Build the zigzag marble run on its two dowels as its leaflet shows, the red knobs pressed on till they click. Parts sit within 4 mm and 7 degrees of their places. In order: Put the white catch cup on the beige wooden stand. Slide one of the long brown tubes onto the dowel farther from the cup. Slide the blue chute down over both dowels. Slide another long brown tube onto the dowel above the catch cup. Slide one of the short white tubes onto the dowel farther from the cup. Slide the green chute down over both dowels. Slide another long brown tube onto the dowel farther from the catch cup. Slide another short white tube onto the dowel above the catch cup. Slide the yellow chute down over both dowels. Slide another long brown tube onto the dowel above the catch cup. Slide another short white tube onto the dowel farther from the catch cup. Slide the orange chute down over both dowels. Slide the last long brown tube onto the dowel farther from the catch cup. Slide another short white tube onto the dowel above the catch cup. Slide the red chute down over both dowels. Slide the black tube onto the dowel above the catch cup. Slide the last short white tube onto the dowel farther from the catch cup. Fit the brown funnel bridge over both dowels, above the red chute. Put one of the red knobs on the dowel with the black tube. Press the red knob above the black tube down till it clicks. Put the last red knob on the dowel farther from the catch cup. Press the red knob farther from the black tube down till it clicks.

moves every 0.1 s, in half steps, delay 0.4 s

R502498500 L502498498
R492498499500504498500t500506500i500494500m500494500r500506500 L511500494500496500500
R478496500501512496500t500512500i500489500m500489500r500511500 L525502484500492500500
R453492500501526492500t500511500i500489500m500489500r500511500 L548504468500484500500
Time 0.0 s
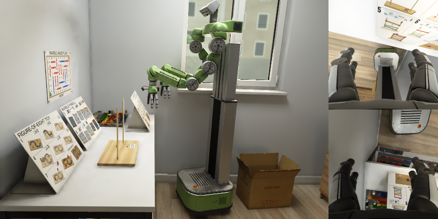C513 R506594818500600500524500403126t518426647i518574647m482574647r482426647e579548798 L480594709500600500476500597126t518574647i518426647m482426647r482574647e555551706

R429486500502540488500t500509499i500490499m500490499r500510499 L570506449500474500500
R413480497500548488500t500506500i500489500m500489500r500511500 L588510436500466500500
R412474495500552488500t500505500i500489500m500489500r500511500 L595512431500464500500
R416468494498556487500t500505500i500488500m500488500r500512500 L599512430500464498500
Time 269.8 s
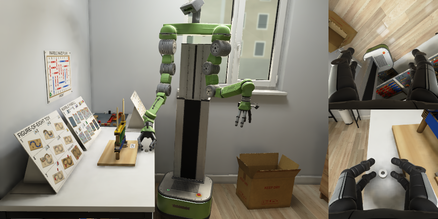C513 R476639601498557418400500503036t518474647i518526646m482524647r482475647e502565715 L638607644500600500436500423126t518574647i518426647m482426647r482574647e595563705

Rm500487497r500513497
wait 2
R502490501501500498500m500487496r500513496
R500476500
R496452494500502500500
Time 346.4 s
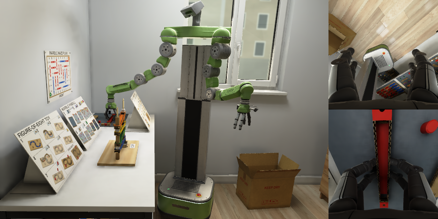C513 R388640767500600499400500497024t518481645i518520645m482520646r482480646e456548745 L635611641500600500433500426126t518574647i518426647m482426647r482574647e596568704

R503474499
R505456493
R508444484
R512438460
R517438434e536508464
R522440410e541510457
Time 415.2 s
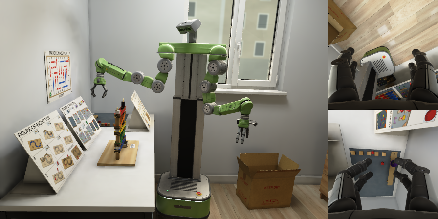C513 R373583725493600494401492488052t518467647i518534647m482533647r482466647e451544723 L644640658500600500448500415126t518574647i518426647m482426647r482574647e594599712

R502498497
hold
hold
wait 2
B498500502
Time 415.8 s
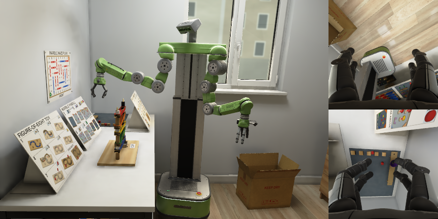C513 R373583725493600494401492488052t518467647i518534647m482533647r482466647e451544723 L644640658500600500448500415126t518574647i518426647m482426647r482574647e594599712

B495499504
B493498506
B492498507
B491498508
B490498508
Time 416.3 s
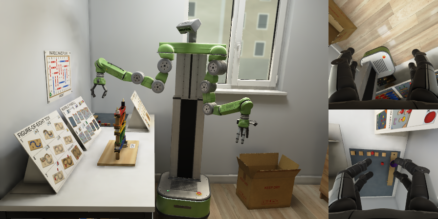C513 R373583724493600494401492487052t518467647i518534647m482533647r482466647e451544723 L645640659500600500448500415126t518574647i518426647m482426647r482574647e594599713

B491498508
B492498507
B494498506
B496499503
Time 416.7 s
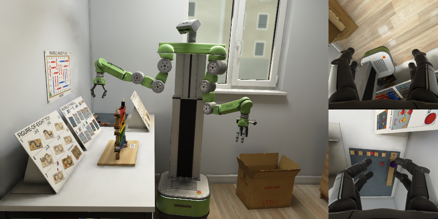C513 R372583724493600494401492485052t518467647i518534647m482533647r482466647e451544724 L646640665500600500450500414126t518574647i518426647m482426647r482574647e594599717

hold
B506501495
B513502490
B510502492
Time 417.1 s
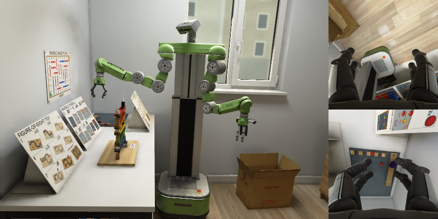C513 R373583724493600494402492483052t518467647i518534647m482533647r482466647e451544725 L647640670500600500452500413126t518574647i518426647m482426647r482574647e594599721

hold
hold
hold
hold
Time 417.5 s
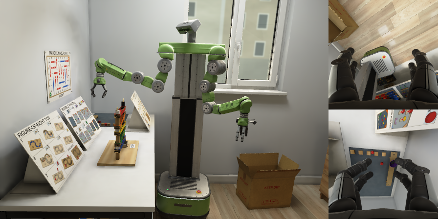C513 R372583725493600494401492485052t518467647i518534647m482533647r482466647e450544725 L646640665500600500450500414126t518574647i518426647m482426647r482574647e594599719

hold
hold
hold
hold
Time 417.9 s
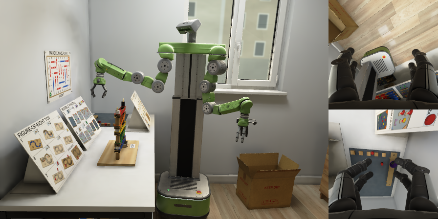C513 R373583725493600494401492485052t518467647i518534647m482533647r482466647e450544724 L646640665500600500450500413126t518574647i518426647m482426647r482574647e594599718

hold
hold
hold
hold
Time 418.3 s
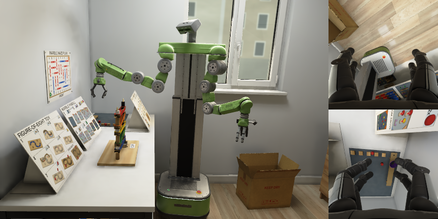C513 R373583724493600494401492485052t518467647i518534647m482533647r482466647e451544724 L646640664500600500450500413126t518574647i518426647m482426647r482574647e594599718

hold
hold
R502502501 L502504501
R502514501e500516500 L502516501e500516500
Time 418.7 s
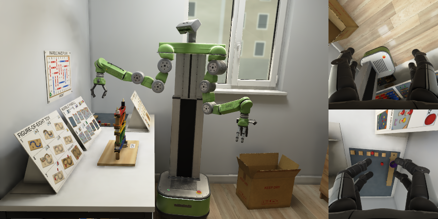C513 R373583724493600494401492485052t518467647i518534647m482533647r482466647e451544724 L646640665500600500450500413126t518574647i518426647m482426647r482574647e594599718

R502532501e500534500 L502534501e500534500
R503544499e500544500 L502546501e500544500
R503542499e500544500 L501546498e500544500
R503534499e500540500 L501538498e501540498
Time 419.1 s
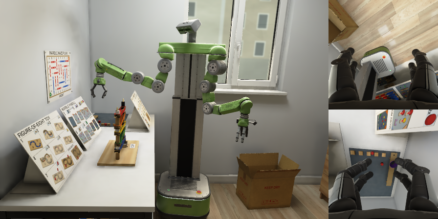C513 R373584724493600494401492485052t518467647i518534647m482533647r482466647e451544724 L646641665500600500450500413126t518574647i518426647m482426647r482574647e594599718

R502520501 L503522499e501526498
hold
hold
hold
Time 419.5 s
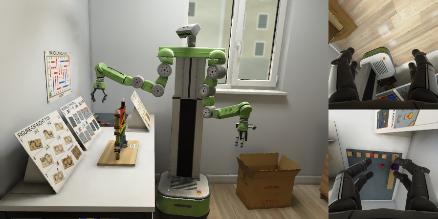C513 R373593724493600494401492485052t518467647i518534647m482533647r482466647e451552724 L646650665500600500450500413126t518574647i518426647m482426647r482574647e594607718

hold
hold
R496502507502504501500
R486508515504510500500
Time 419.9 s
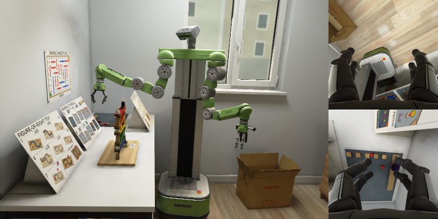C513 R373594724493600494401492485052t518467647i518534647m482533647r482466647e450555724 L646652665500600500450500413126t518574647i518426647m482426647r482574647e594610718

R468516529509518501500
R452522543515524502500
R440528559520520503500
R433534569520514503500
R436546576512504503500 L502500501
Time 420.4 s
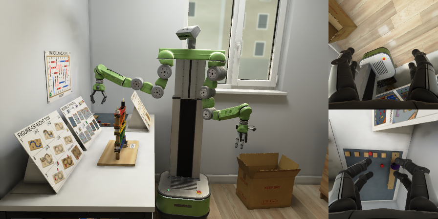C513 R370596726493600497401492490052t518467647i518534647m482533647r482466647e449556725 L646652665500600500450500413126t518574647i518426647m482426647r482574647e594610718

R447558578502496504500
R463568571488494504500
R475572560479494503500
R487556539481494505500
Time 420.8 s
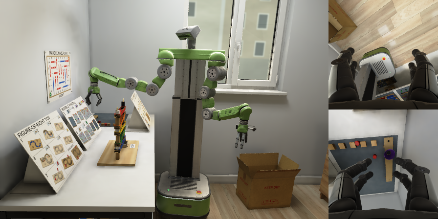C513 R357603739493599510400493502052t518466647i518534647m482533647r482466647e438555727 L646652665500600500450500413126t518574647i518426647m482426647r482574647e594610718

R495536523486496503500
R499518509
R501506503496500502500
R502500501
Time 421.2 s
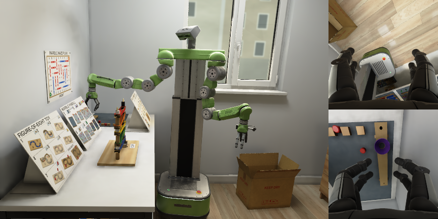C513 R349617752493600500400493498052t518466647i518534647m482533647r482466647e430555736 L646652665500600500450500413126t518574647i518426647m482426647r482574647e594610717

hold
hold
hold
R503510499
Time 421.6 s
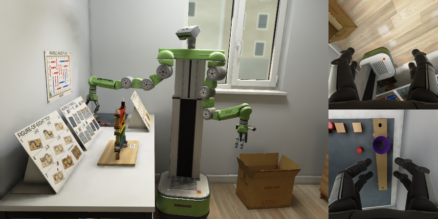C513 R349621754492600495400492498052t518466647i518534647m482533647r482466647e429556739 L646652665500600500450500413126t518574647i518426647m482426647r482574647e594610717

R503522499
R503538499
R500548500
R500554500
R502554501
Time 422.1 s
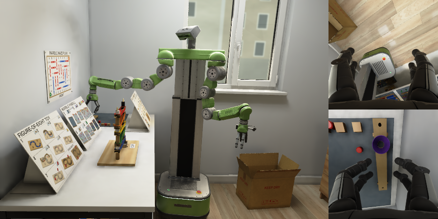C513 R349622754492600495400491498052t518466647i518534647m482533647r482466647e429556740 L646652665500600500450500413126t518574647i518426647m482426647r482574647e594610718

R502546501
R503536499
R501520498
R503512499
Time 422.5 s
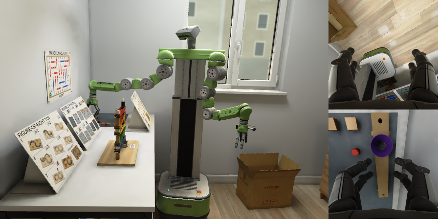C513 R349632754492600495400492498052t518466647i518534647m482533647r482466647e428559740 L646652665500600500450500413126t518574647i518426647m482426647r482574647e594610718

R502502501
hold
hold
hold
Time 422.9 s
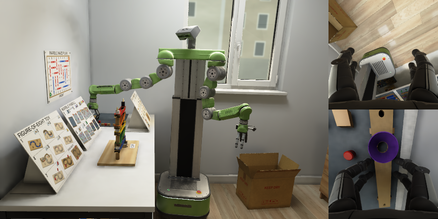C513 R349640754492600495400492498052t518466647i518534647m482533647r482466647e427560740 L646652665500600500450500413126t518574647i518426647m482426647r482574647e594610718

Rt500505500i500495500m500494500r500505500
hold
Rt500506500i500495500m500494500r500505500
Rt500505500i500495500m500495500r500505500
Rt500504500i500495500r500505500
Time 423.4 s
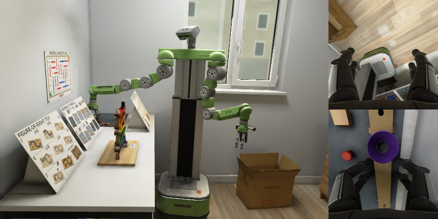C513 R349641755492600495400492498052t518466647i518534647m482533647r482466647e427561740 L646652665500600500450500413126t518574647i518426647m482426647r482574647e594610718

Rt500507498i500491498m500490497r500509498
Rt500517494i500476492m500475491r500524492
Rt500523490i500468486m500466485r500533486
Rt500519493i500473490m500472489r500527490
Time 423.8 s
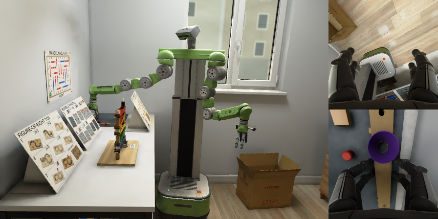C513 R349640755492600495400491498040t518473647i518529647m482527647r482471647e427561740 L646652665500600500450500413126t518574647i518426647m482426647r482574647e594610718

Rt500516494i500478492m500476491r500523491
Rt500514496i500480494m500479493r500520493
Rt500513496i500482494m500480493r500519494
Rt500512496i500483495m500481494r500518494
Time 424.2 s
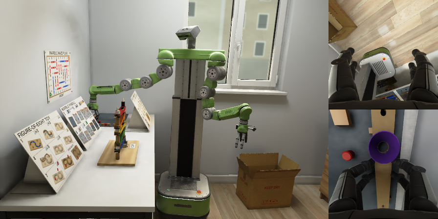C513 R349641755492600495400491498034t518476646i518525646m482524646r482475646e427561740 L646652665500600500450500413126t518574647i518426647m482426647r482574647e594610718

Rt500512496i500484495m500482494r500517494
Rt500511497i500485496m500483495r500516495
R503492499
R503482499
R503460499
R506434499e514502497
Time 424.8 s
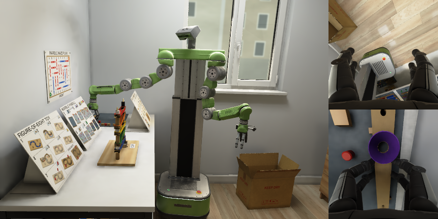C513 R349641755492600495400491498034t518475646i518525646m482524646r482474646e427561740 L646652665500600500450500413126t518574647i518426647m482426647r482574647e594610718

R509408494499496502500e515492495 Le499500502
R512390489500492500500t500511497i500486496m500484495r500515496e511472493 Le500502500
R513376482498492499500e505456492 Le500504500
R513372475499492497500m500485495
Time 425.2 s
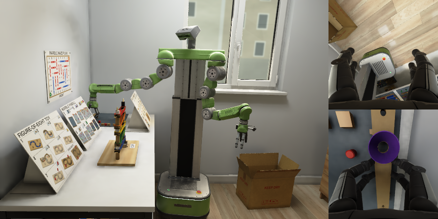C513 R349635754491599495400491498034t518475646i518526646m482524646r482474646e428560740 L646652665500600500450500413126t518574647i518426647m482426647r482574647e594610718

R512374465499490497500
R511378455499492497500t500510497e498446480
R513382442498492499500i500487496
R511388429e497446467
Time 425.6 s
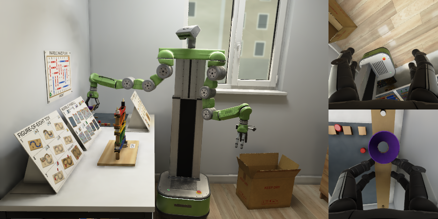C513 R351612752490599494401490493035t518475646i518526646m482524646r482474646e431557738 L646652665500600500450500413126t518574647i518426647m482426647r482574647e594610717

R512398416499496497500e497442460 Le500500500
R513410407e495450455
R515422396499498497500t500511497i500486496m500484495r500516495e498454450 Le500502500
R516434387e502462444
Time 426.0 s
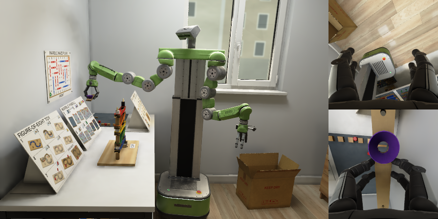C513 R353587741491599494401490487035t518475646i518526646m482524646r482474646e432546734 L646652665500600500450500414126t518574647i518426647m482426647r482574647e595611717

R520444381e506464440 Le500502500
R524454378500502500500e509474440
R528464379e512480439
R532472376498504499500e512484439
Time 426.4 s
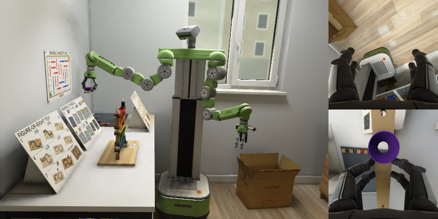C513 R355569721492599494401491486035t518475646i518526646m482524646r482474646e432536725 L646652665500600500450500414126t518574647i518426647m482426647r482574647e595611717

R537478377e515488438
R540482379500504500500
R544486379
R551488381498504499500e521496440
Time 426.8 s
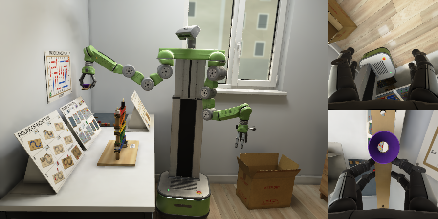C513 R360560695491599494401491487035t518475646i518526646m482524646r482474646e434531712 L646652665500600500450500414126t518574647i518426647m482426647r482574647e595611717

R556492384
R559494386500502500500
R562496388500502500500
R569498390498504499500e530504444
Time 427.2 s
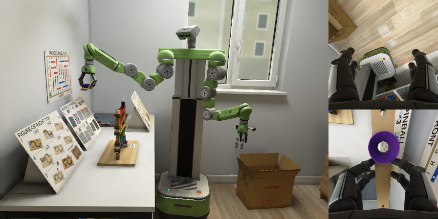C513 R368557669491599495401491490035t518475646i518526646m482524646r482474646e438528699 L646652664500600500450500413126t518574647i518426647m482426647r482574647e595611717

R575498394e532510445
R579500396500502500500
R583500401499504502500
R587502406
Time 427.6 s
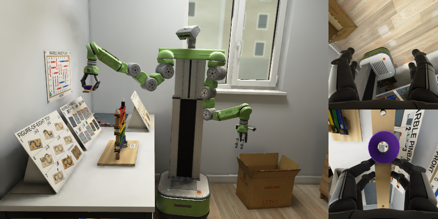C513 R380557644492600495401491492035t518475646i518526646m482524646r482474646e444527687 L646652664500600500450500414126t518574647i518426647m482426647r482574647e595611717

R590504408498502499500e542504451
R593506412e539510449
R596508414500502500500e543510449
R598508417m500485496r500515495e546504453
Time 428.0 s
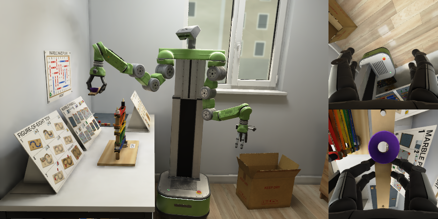C513 R397557622491599495401491495035t518475646i518526646m482524646r482474646e452527675 L646652664500600500450500413126t518574647i518426647m482426647r482574647e595611717

R601508421498502499500e548500457
R599510427498502499500e546502460
R583510443
R556506462497502501500
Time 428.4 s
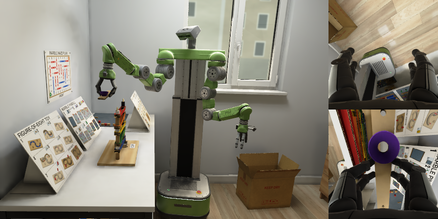C513 R417559603491599495400491496035t518475646i518526646m482524646r482474646e461528665 L646652664500600500450500413126t518574647i518426647m482426647r482574647e595611717

R532504480498502499500
R514500492
R506498499
hold
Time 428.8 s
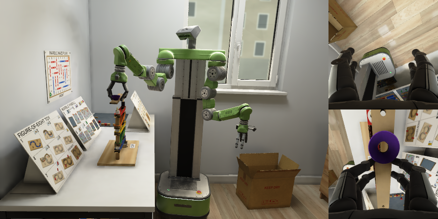C513 R435562589491599495400491497035t518475646i518526646m482525646r482474646e471528657 L646652664500600500450500413126t518574647i518426647m482426647r482574647e594611717

hold
hold
hold
R500498504
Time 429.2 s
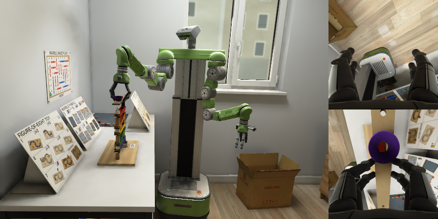C513 R438562586492600495400491498035t518475646i518526646m482525646r482474646e473528655 L646652665500600500450500413126t518574647i518426647m482426647r482574647e594611717

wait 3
R502500504
R502502504500498500500
R502506504499496502500
R502508504499496502500
R502510504500496500500
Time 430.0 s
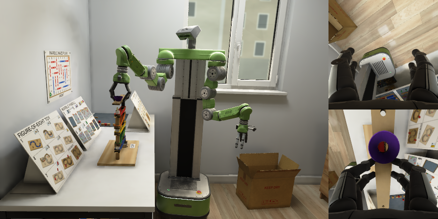C513 R438562586492600495400492498035t518475646i518526646m482525646r482474646e472528655 L646652664500600500450500413126t518574647i518426647m482426647r482574647e594611717

R501506503
R501508503
R501508503
R501508503
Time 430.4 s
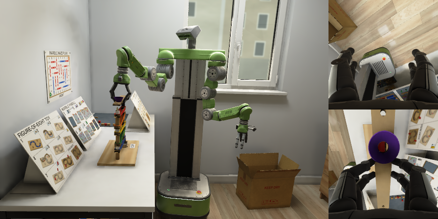C513 R438563587491599494401491496035t518475646i518526646m482525646r482474646e473530656 L646652664500600500450500413126t518574647i518426647m482426647r482574647e594611717

R501508503
R502508504
R502508504
R501504503
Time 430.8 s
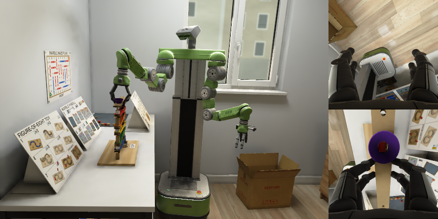C513 R438565587491599494401491495035t518475646i518526646m482525646r482474646e473532656 L646652664500600500450500413126t518574647i518426647m482426647r482574647e594611717

hold
R501498503
hold
hold
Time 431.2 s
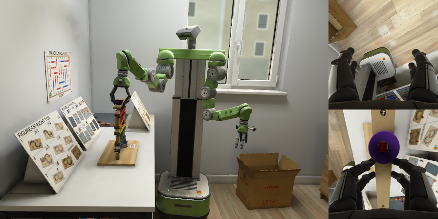C513 R438568587491599494401491495035t518475646i518526646m482525646r482474646e473534656 L646652664500600500450500413126t518574647i518426647m482426647r482574647e594611717

R502500501
R502502501
R502506501
R502508501498500499500
R502508501
hold
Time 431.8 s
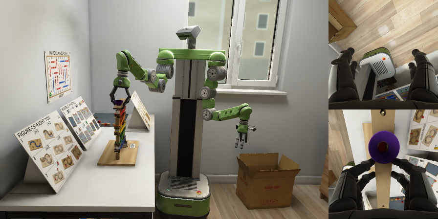C513 R438568587491599494401491495035t518475646i518526646m482525646r482474646e473534656 L646652664500600500450500413126t518574647i518426647m482426647r482574647e594611717

R502502501
hold
hold
hold
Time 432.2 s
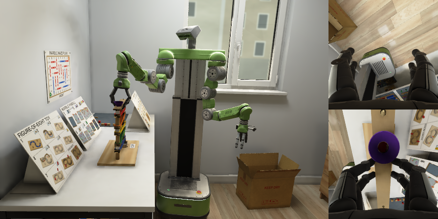C513 R438569587492599494400491495035t518475646i518526646m482525646r482474646e473535656 L646652665500600500450500413126t518574647i518426647m482426647r482574647e595611717

Rt500487500i500513500m500513500r500487500
Rt500479499
Rt500478499i500513500m500513500r500486500
Rt500494500i500506500r500494500
Rt500506501i500499500m500501500r500501500
Rt500510501i500497500m500498500r500504500
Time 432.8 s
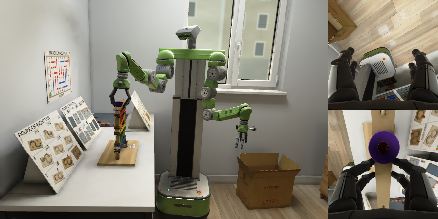C513 R438570587492599494400491495037t518474646i518527646m482526646r482473646e473536656 L646652665500600500450500413126t518574647i518426647m482426647r482574647e595611717

Rt500507500i500496500m500497500
hold
hold
hold
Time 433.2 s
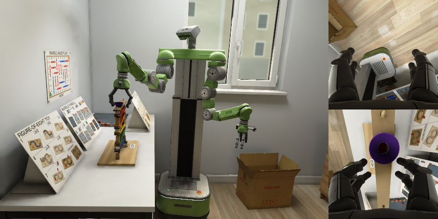C513 R438570586492599494400492495064t518458646i518538646m482538646r482461646e473536656 L646652664500600500450500413126t518574647i518426647m482426647r482574647e594611717

hold
R501492503 L501492503
R501478503e498484496 L501478503e499472502
R501462503e499470497 L501464503e499454502
R501450503e499456497 L502452501e500448500
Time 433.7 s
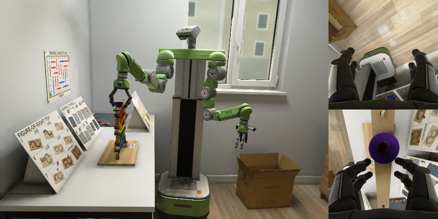C513 R438570587492599494400492495054t518465646i518535646m482535646r482465646e473536656 L646652664500600500450500413126t518574647i518426647m482426647r482574647e594611717

R502446504e499446497 L502446501e501450498
R502442504e499442497 L500442500e501450498
R501446503e499448497 L499448502e501452498
R501450503e499452497 L502452501e501454498
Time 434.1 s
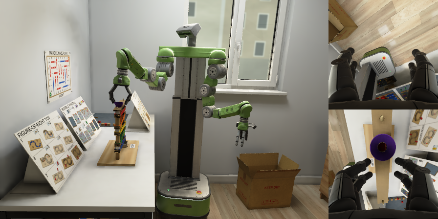C513 R438564587492599494400491495054t518465646i518535646m482535646r482465646e473532656 L646646665500600500450500414126t518574647i518426647m482426647r482574647e594606718

R502452501e499454497 L501454503e501454498
R502454501e501456498 L501454503e501454498
R501454503e501456498 L502456501e501454498
R502454504e500454500 L502454501e501454498
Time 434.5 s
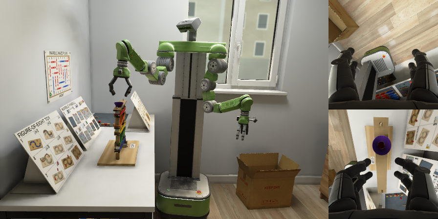C513 R438553587492599494400491495054t518465646i518535646m482535646r482465646e473521656 L646635664500600500450500413126t518574647i518426647m482426647r482574647e594596718

R502458504e501460498 L501458503e500456500
R502470504e501470498 L501470503e499462502
R501484503 Le500478500
hold
